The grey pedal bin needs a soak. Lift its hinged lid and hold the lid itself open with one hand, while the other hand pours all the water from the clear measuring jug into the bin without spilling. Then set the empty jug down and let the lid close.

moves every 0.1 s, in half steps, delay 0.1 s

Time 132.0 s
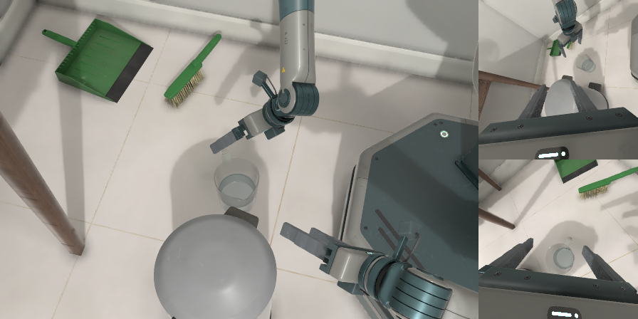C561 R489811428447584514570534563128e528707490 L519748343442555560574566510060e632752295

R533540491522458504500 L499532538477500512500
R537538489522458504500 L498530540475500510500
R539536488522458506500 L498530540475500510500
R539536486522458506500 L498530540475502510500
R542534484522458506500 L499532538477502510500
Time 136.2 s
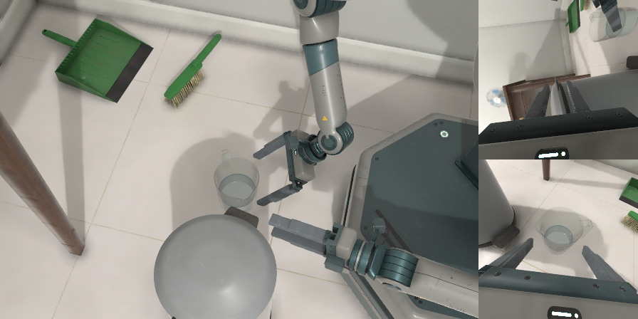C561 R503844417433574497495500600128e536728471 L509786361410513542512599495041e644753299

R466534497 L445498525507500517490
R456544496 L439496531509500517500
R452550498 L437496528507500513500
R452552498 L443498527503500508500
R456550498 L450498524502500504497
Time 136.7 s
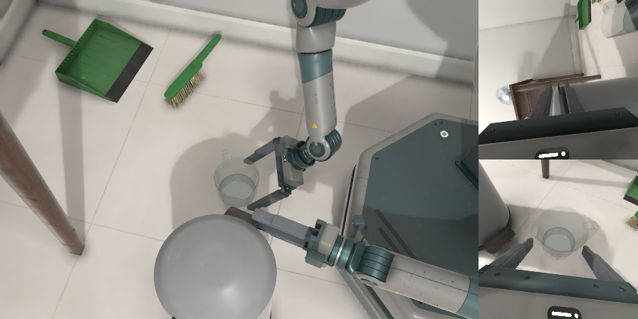C561 R496852417433574497495500600128e536731466 L499786366409502542502600499031e630753303

R458544498 L460498518
R464538499 L473498514500500500494
R472528497
R480520500500500500500 L494498503
hold
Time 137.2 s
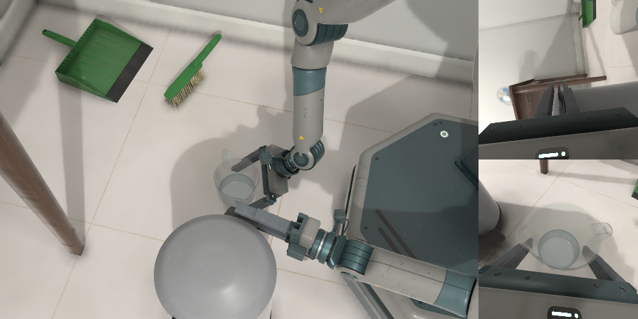C561 R488862416433574497495500600128e536736457 L491786370409500542500600500022e621752307

hold
hold
L502498500500500500478
hold
hold
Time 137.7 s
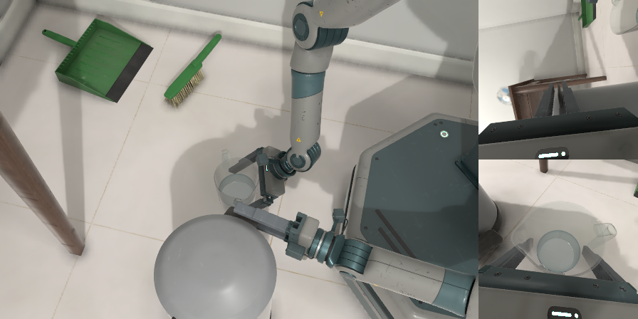C561 R486863416433574496495500600128e537737456 L490786370409500542500600500007e621751307

hold
R500498500500500500460
R500498500500500500460
R500498500500500500460
R500498500500500500490
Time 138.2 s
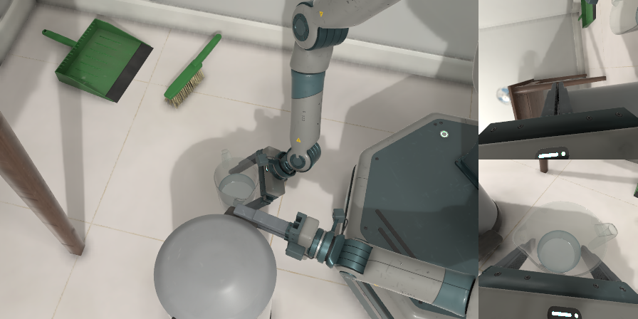C561 R486863416433574497495500600117e536737456 L490786370409500542500600500005e621751307

R500498500500500500490 L502494500
R500498500500500500490 L502486500504500498500
R500496500 L502472498508500497500
R500490500 L500446496519500492500
R500482500 L497422492529500489500
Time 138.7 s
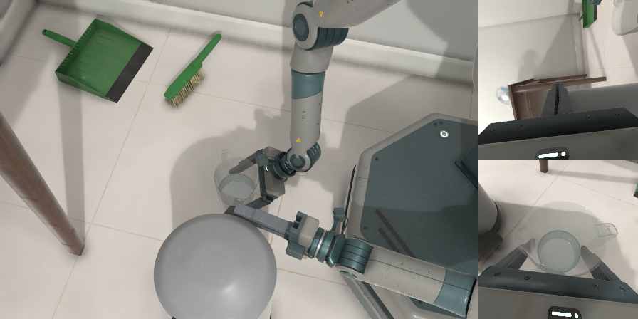C561 R486863416433574497495500600117e536737456 L490784370409500542501600502005e622752307

R498464500 L493404483535500485500
R498446500e475470536 L490394477540500484500
R500424498500496502500e467458549 L487390469542500482500
R500410498500492502500e464448561 L483392462544500482500
R500394496500486502500e461436571 L482396456544500482500
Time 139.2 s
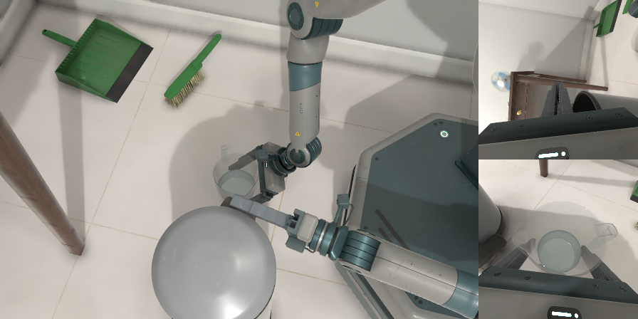C561 R486856416434575496495500600117e533732461 L489766367409501542514595528005e626752303

R497384492500478502500 L478398450542500484500
R497372488500472502500 L475402442544500484500
R497364486500466502500 L474406437544500484500
R497360484500464502500 L470412431544500484500e474492474
R497358484500462502500 L469416425544500484500e469490469
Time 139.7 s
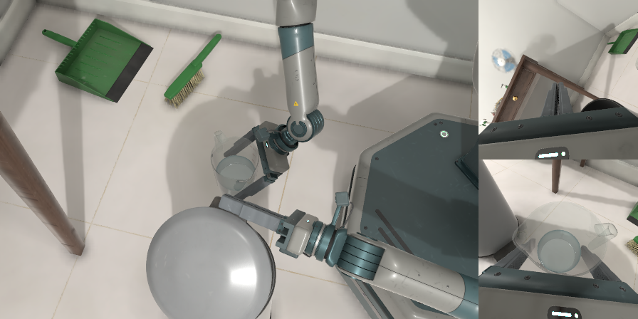C561 R486833414435575486479500598117e524716477 L484746356409501542527578556005e625752301

R498358482500460500500 L465422421544500484500e465488465
R500360482500460500500 L463430416542500484500e461486464
R498362480498458502500 L462436412542500484500e459484460
R498364480498456502500 L460442408542498484500e458482456
R498368478498454502500 L459450404544498484500e458480452
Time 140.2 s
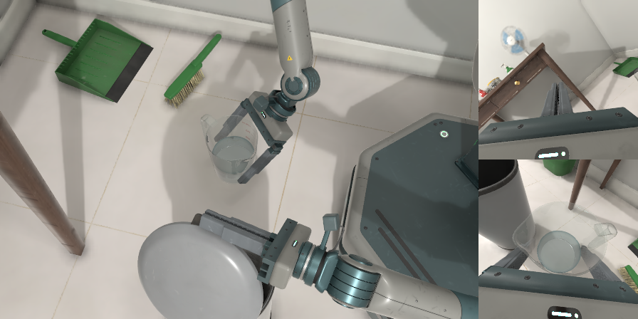C561 R486801410442575467450500586117e517689494 L476729339410501543538549579005e617749294

R500372478500454502500 L459456402542498484500
R500382478500456502500 L459464402542498484500
R502396482500462502500 L462472408537498485500
R501420486500470502500 L471480425529498489500
R501442490498480502500 L479488446521498492500
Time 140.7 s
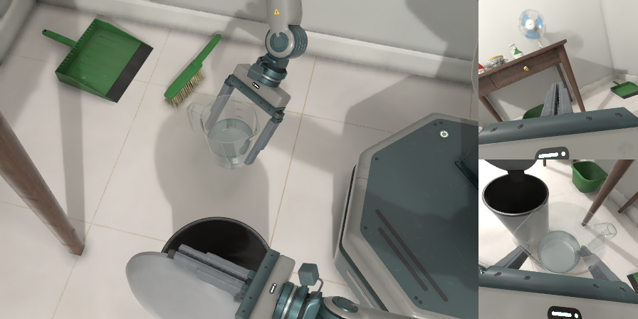C561 R485780407454575452427500569117e517671501 L467722321410500543542520588005e610745286

R501464492498488502500 L491492469
hold
L501494494
hold
hold
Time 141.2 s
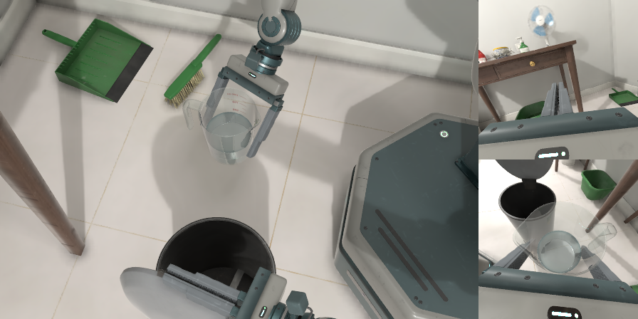C561 R485773405459574447421500562117e518665503 L464721314409500542542510590005e607743283

R497494492502498502500
R492492479503498506500
R482490454505494512500
R476488434507492517500
R466486411508490523500
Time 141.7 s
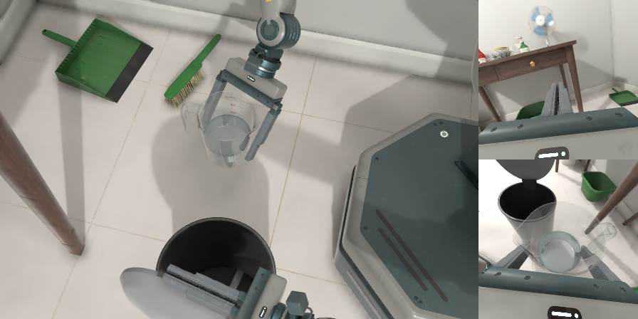C561 R484773402457574448420497561117e516667502 L464721314409500542542510590005e607743283

R459484396510488525500
R456482386512486527500e443564419
R455482381511486529500e440560410
R453480381511486529500
R453482381511486529500
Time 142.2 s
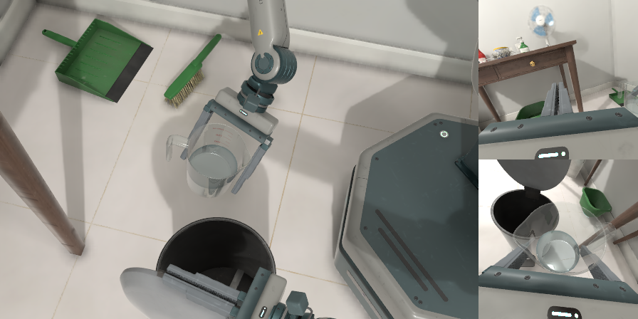C561 R475771381449569449418478553117e506680488 L464721314409500542542510590005e607743283

R455480381511486529500
R455480381511486529500
R455480381511486529500
R454480383511486529500
R459482396511488531500
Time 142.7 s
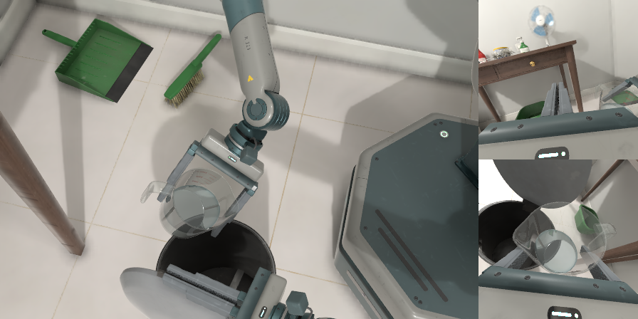C561 R465768356441563449420457541117e496690467 L464721314409500542542510590005e607743283

R466482413511490533500
R475486440511494535500
R481488462509496535500
R488492481509498535500
R493492491509498535500
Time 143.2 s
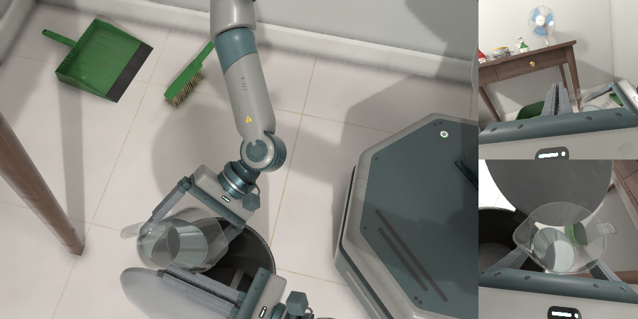C561 R457766339431552450430436532117e492697450 L464721314409500542542510590005e607743283

R496494500509500533500
R500496500507500531500
R500496502508500527500
R502496500506500525500
R502494500506500523500
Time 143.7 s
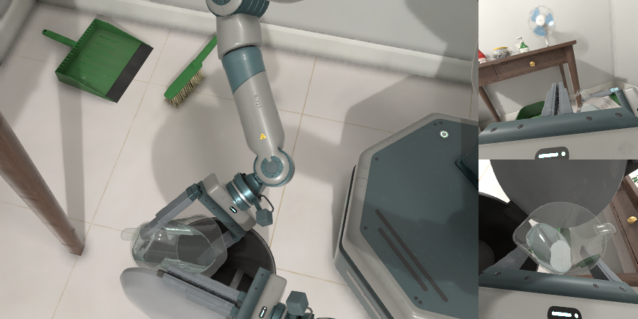C561 R456766338420536453448419526117e494704444 L464721314409500542542510590005e607743283

R500494500506500523500
R498494502506500523500
R500494500506500523500
R500492502506500523500
R500488502506500523500
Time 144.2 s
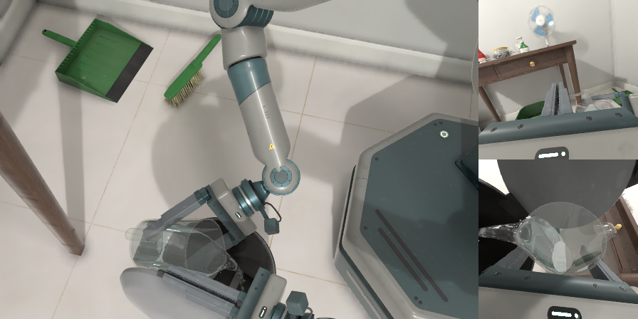C561 R455766338415526454460411523117e496707442 L464721314409500542542510590005e607743283

R498486502506500523500
R498486500506500523500
R498486500506500525500
R500484500506500525500
R502480500504500522500
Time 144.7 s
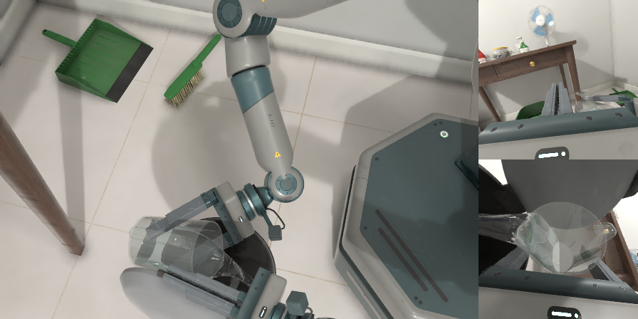C561 R455764338412514455475405519117e497710439 L464721314409500542542510590005e607743283

R502478500506500523500
R504476500506500525500
R506474499508500527500
R508472499507500529500
R510468497507500531500e502506478
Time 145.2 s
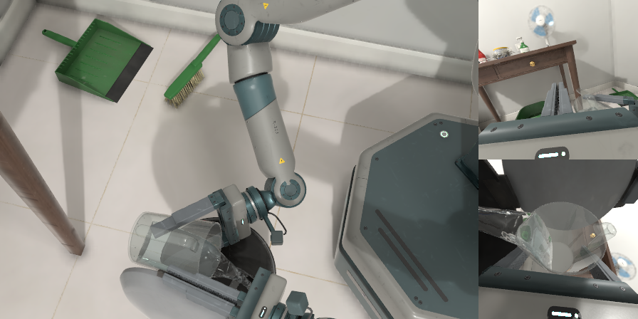C561 R455760338411500455492401515117e498712437 L464721314409500542542510590005e607743283

R514464497507500533500e500506478
R518462496509500535500
R518464496509500533500
R518468496507500529500
R514474495506500523500
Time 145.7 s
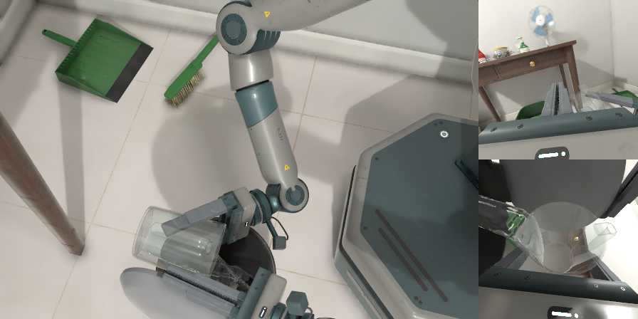C561 R458754338413482454516402508117e499714433 L464721314409500542542510590005e607743283

R512480497503500516500
hold
hold
hold
hold
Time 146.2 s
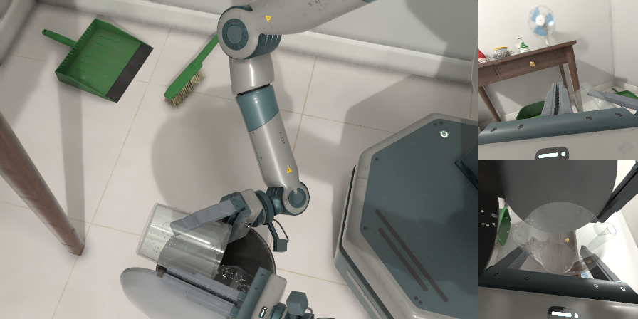C561 R460750337415474454526404506117e499714432 L464721314409500542542510590005e607743283

hold
hold
hold
hold
hold
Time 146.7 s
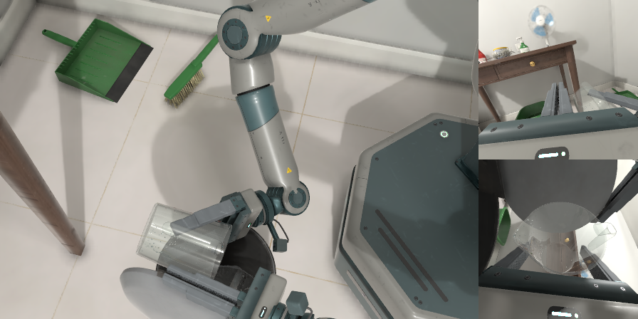C561 R460751337415474454526404506117e499714432 L464721314409500542542510590005e607743283

hold
hold
hold
hold
hold
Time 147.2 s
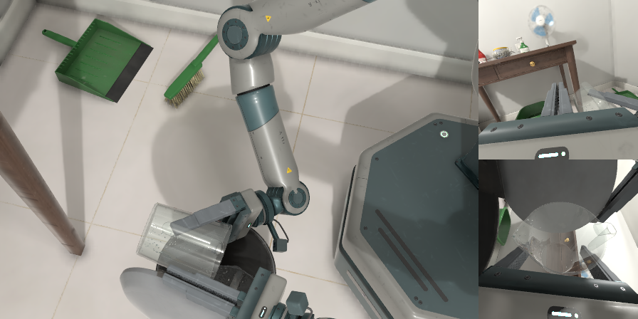C561 R460751337415474454526404506117e499714432 L464721314409500542542510590005e607743283

hold
hold
hold
hold
hold
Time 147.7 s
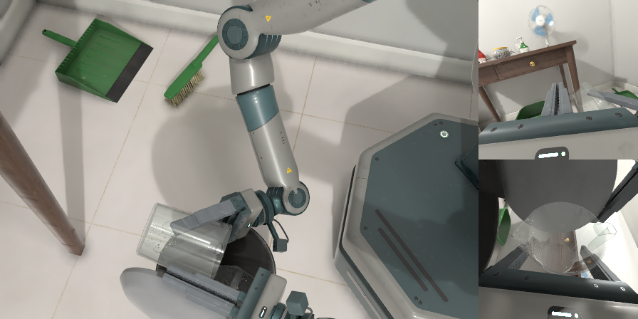C561 R460751337415474454526404506117e499714432 L464721314409500542542510590005e607743283

hold
hold
hold
hold
hold
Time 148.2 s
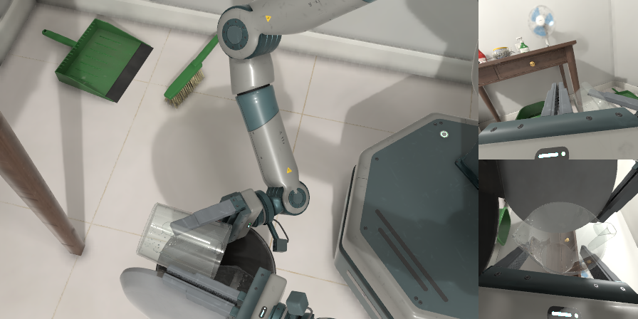C561 R460751337415474454526404506117e499714432 L464721314409500542542510590005e607743283

hold
hold
hold
hold
hold
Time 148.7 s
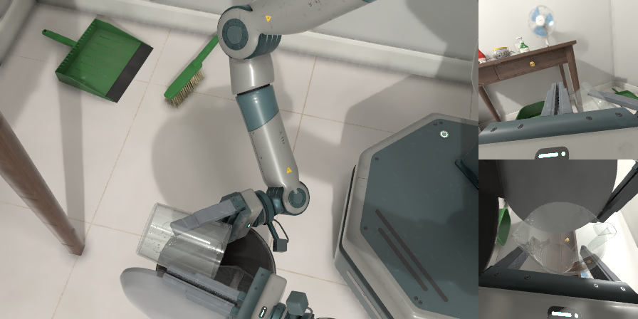C561 R460751337415474454526404506117e499714432 L464721314409500542542510590005e607743283

hold
hold
hold
hold
hold
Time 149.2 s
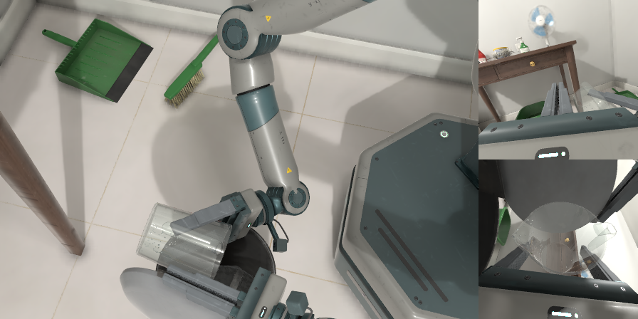C561 R460751337415474454526404506117e499714432 L464721314409500542542510590005e607743283

hold
hold
R498500500500500496500
R494506501499500490500
R488516503496500480500
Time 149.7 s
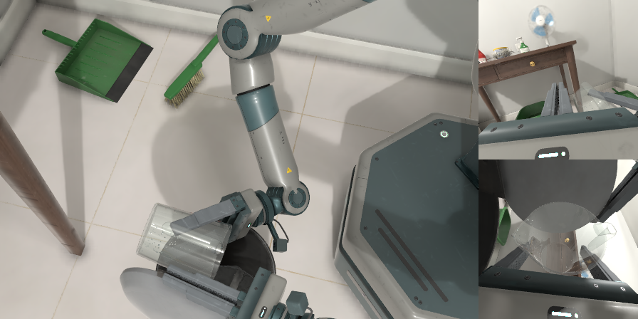C561 R459751337415474454526404506117e499714432 L464721314409500542542510590005e607743283

R484526505493500471500
R481534506489500463500
R482540504488500457500
R488540505488500455500
R494538501488500455500
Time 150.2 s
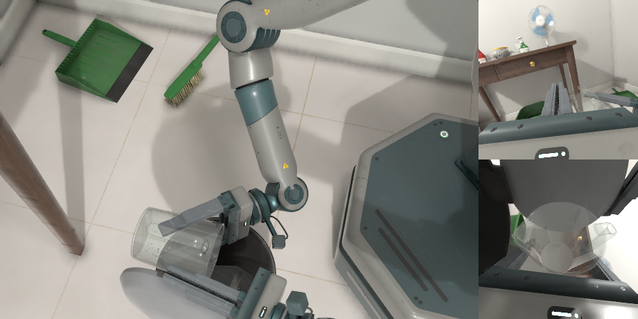C561 R456757338411490455505401512117e498713435 L464721314409500542542510590005e607743283

R500532500488500453500
R502526500488500453500e488476521
R504520500488500453500e484470523
R506514499488500455500
R506506499488500455500
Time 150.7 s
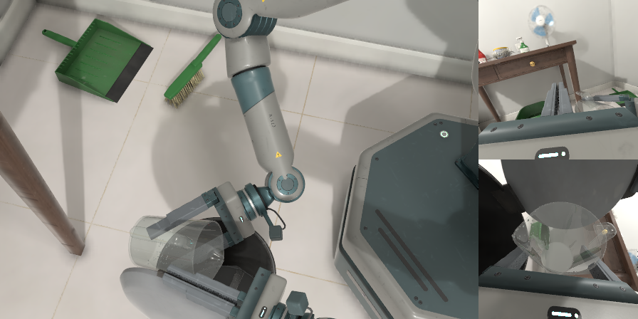C561 R455764338413517455471406520117e497709440 L464721314409500542542510590005e607743283

R506500499486500455500
R506498499486500453500
R508496499486498453500
R510496503488500455500
R515498509488500455500
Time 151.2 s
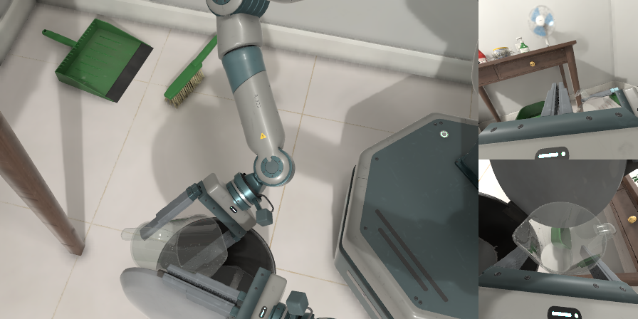C561 R456766338423541452442424528117e493702446 L464721314409500542542510590005e607743283

R523498530488502459500
R531502555486506461500
R541504584485510463500
R547508607487512467500
R551510623487514469500
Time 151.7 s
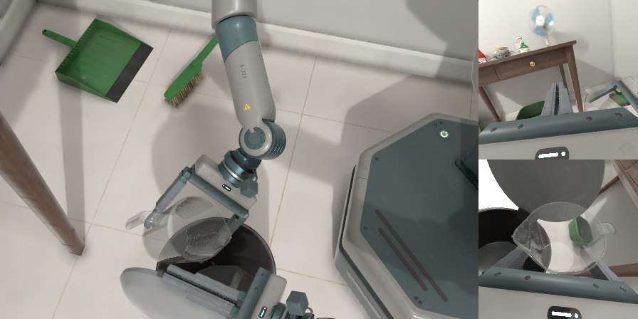C561 R461767346437558449423448537117e493694458 L464721314409500542542510590005e607743283

R554510629487514469500
R556510632487514469500
R556510632487516469500
R554510631487516469500
R554510631487516469500 L502496498
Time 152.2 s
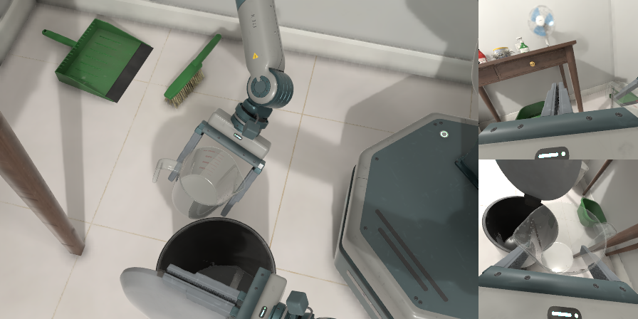C561 R472769373446567449418472549117e503684482 L464721314409500542542510590005e607743283

R554512629487516471500
R553518623489518471500
R546534609490522475500
R536552588492528481500
R522578564495534489500
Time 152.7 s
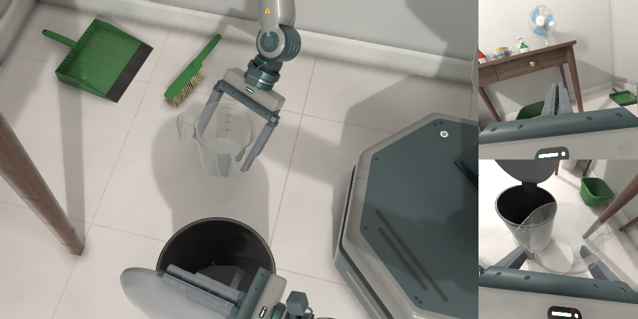C561 R483773399455573449421494561117e515671500 L464721314409500542542510590005e607743283

R512598545497540494500
R507610531498544498500e498596460
R506618525500546500500
R504622522502546500500
R504626520502544500500
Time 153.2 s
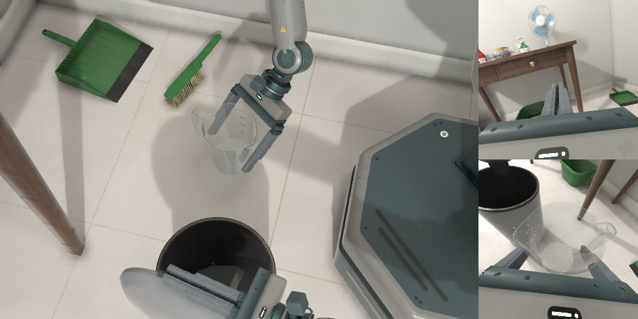C561 R485794409446574460441501581117e517684496 L464721314409500542542510590005e607743283

R505630516502540500500
R505634516502538500500
R505634514502536500500
R503634514502536500500
R505634514500534500500e540604417
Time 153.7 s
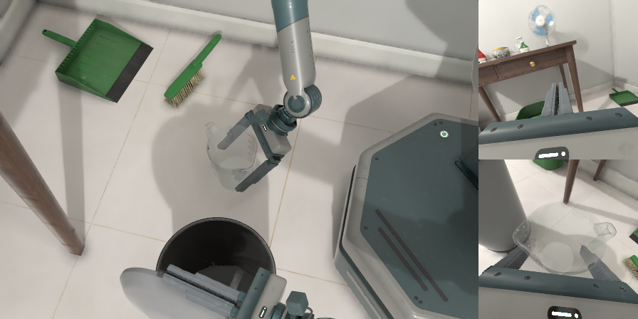C561 R486822413437574478467500595117e522708483 L464721314409500542542510590005e607743283

R505632514500534500500
R505622514502530500500
R505610511502526500500
R503590508502518500500
R504572504500512500500
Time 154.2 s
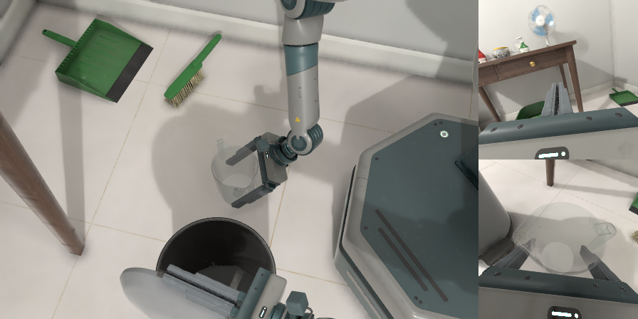C561 R486849416433574493490500599117e531728467 L464721314409500542542510590005e607743283

R502554504
R502540500
R500528500
R500518500
hold
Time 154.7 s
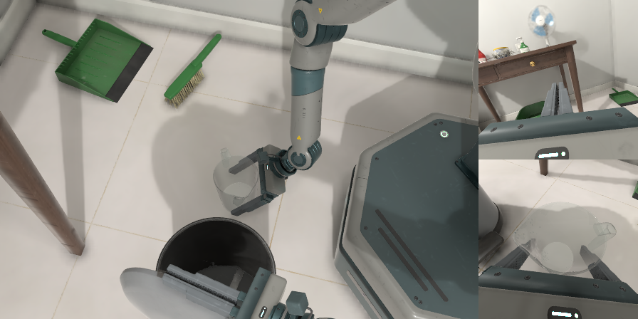C561 R486862416433574496495501600117e536736457 L464721314409500542542510590005e607743283

hold
hold
hold
R500502500500500498511 L507498509494500503500
L512500521489500505500
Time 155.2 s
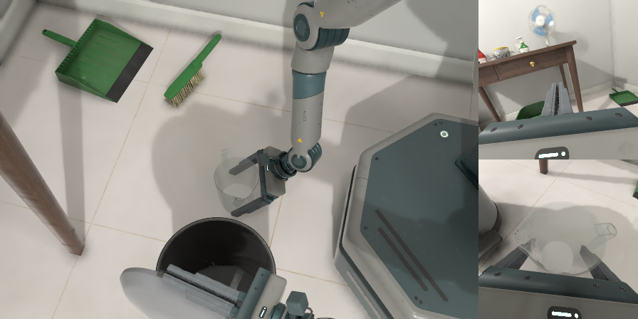C561 R486863416432574496495500600117e537737456 L464721314409500542542510590005e607743283

L524504546479500510500
L534510567469500513500
R504492500 L541520584462500519500
R510486501 L544528592458500520500
R520474502 L546536593456500520500
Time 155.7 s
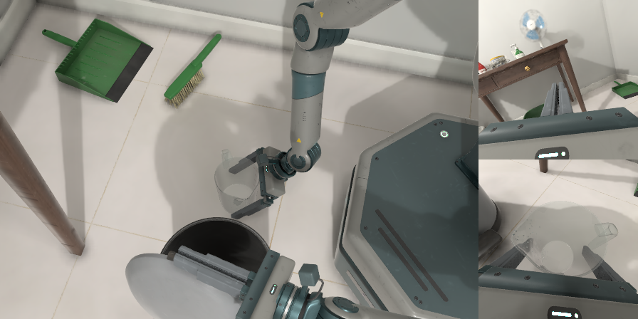C561 R487863416433574496495500600128e537737456 L469723324409500542541526587005e611746288

R530464501 L546544593456500520500
R538456503 L544552588456500520500
R544452502 L542558586456500520500
R548446502 L539566582456500520500
R552440503e496474544 L537572578456500520500
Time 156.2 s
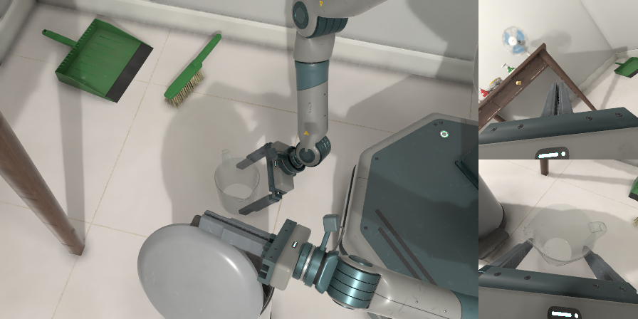C561 R493856417433574497495500600128e537733463 L478732343409500542534558574005e620750298

R560430503 L536578572456500520500
R568424504 L532582567456500520500
R574418505 L531588561456500520500
R570420504 L527592555456500520500
R558434503 L524596548456500520500
